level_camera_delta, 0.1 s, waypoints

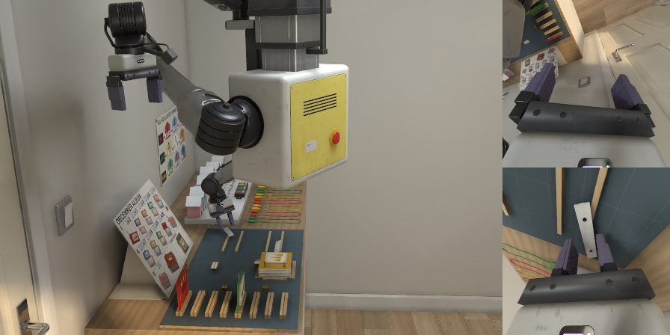R -125 805 2038, 27 96 -3, -92 25 -29, 33. L -258 184 1221, 3 100 -1, -62 1 -78, 94. Base. Camera 855, -1 27 96, 100 3 0

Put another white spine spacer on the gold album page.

R500512501500501498492 L499501499 B500500500
